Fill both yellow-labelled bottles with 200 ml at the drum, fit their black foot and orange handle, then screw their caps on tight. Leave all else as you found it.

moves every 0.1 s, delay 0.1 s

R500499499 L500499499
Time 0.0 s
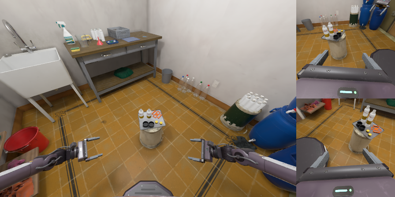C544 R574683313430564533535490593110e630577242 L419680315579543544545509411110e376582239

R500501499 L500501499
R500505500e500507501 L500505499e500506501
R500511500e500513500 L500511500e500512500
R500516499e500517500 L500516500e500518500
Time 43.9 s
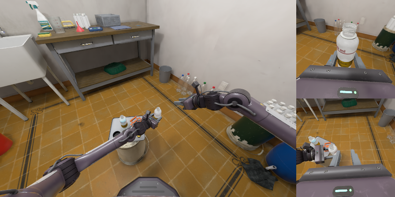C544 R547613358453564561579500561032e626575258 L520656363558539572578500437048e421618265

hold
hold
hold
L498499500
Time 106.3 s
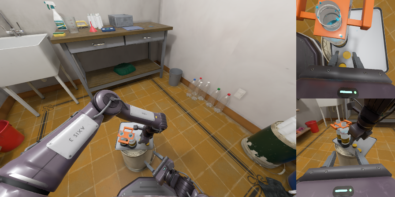C544 R503660293434539564569500572061e617602238 L487679326459591506515500599042e464565305

R499500499
L500500499
hold
hold
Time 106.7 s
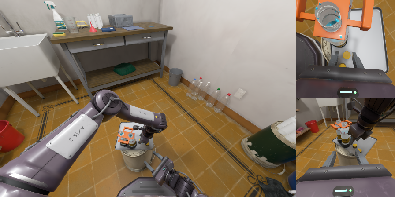C544 R503660293434539564569500572061e617602238 L486679326459591506515500599042e464565305

L501505502
L502512503
L503516502e503519495
L502516501e500523495
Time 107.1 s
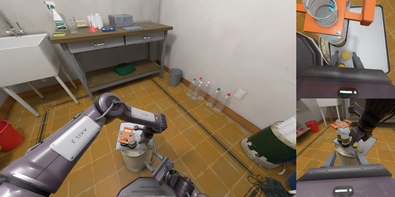C544 R503660293434539564569500572061e617602238 L487683327459591506515500599042e465567304

L500513500e500518496
L499508500e499511497
L500503500
hold
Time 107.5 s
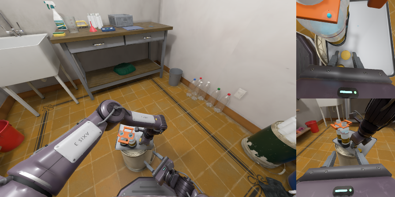C544 R503660293434539564569500572061e617602238 L487687328459591506515500599042e465575302

hold
L499500499500500500482
hold
Le497504499
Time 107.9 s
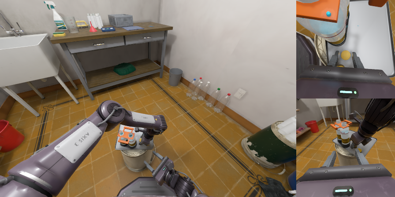C544 R503660293434539564569500572061e617602238 L487688328459591506515500599042e465575302

hold
hold
hold
hold
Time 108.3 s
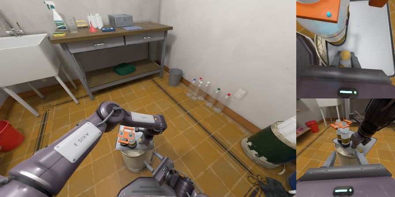C544 R503660293434539564569500572061e617602238 L487688328459591506515500599030e465576302

L500500500500500499491
hold
hold
L499491499500500500500
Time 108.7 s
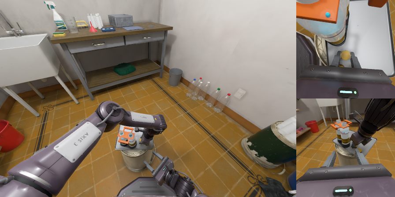C544 R503660293434539564569500572061e617602238 L487688328460591506515500599030e464576302

L499481499
L499468500
R498500501 L500458499
R493503506 L499451500e490463507
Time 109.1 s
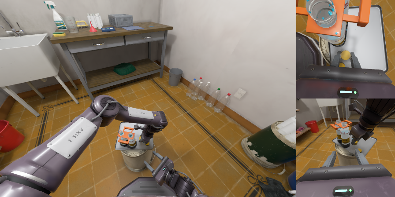C544 R503660293434539564569500572061e617602238 L487677328460591507515500599030e461571304

R485508513 L499450499500499500500e497454505
R476513522 L499460499500495500500e502461501
R470516529 L499472498499488501500e504475499
R468517531 L498478497499476500500e509480497
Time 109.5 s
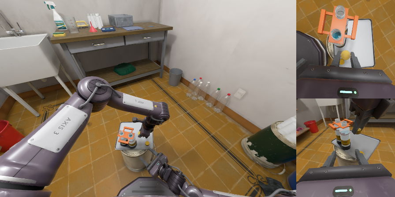C544 R495665301434539564569500572061e611608241 L487659327460591504510500600030e459554307

R469517529 L497480496500466500500e509478496
R475513523 L494478497500459500500e502479497
R483509516 L492478497500454500500e490486500
R491505508 L487480498500452500500e479490502
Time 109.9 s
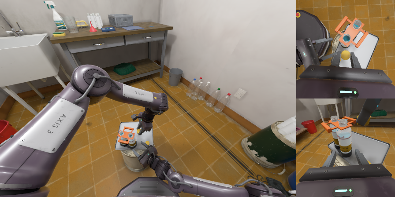C544 R483672312434539564569500572061e598617248 L486649326463591483457500590030e461543305

L483485500500451500500e468494503
L481490501500452499500e459503504
L481494502500453499500e451508502
L482497502500459500500
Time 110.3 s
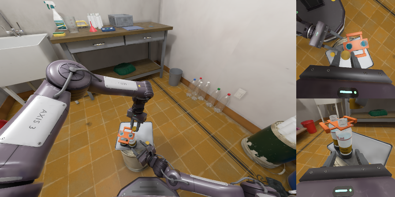C544 R482672314434539564569500572061e595619249 L479643326485591463407500537030e446541306

L485500502500467500500
L490503501500478500500
L494507500500489500500
L497505500500496500500
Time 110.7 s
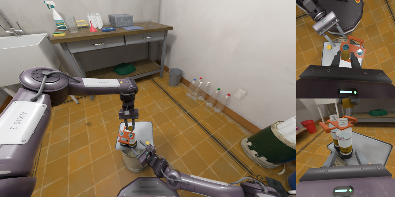C544 R482673314434539564569500572061e596618249 L473644327503591459400500494030e429545305

hold
hold
hold
hold
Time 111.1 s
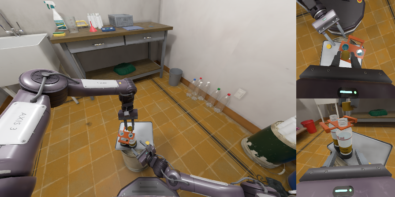C544 R482673313434539564569500572061e596618249 L473645327503591459400500492030e428546305

hold
hold
L501499499
hold
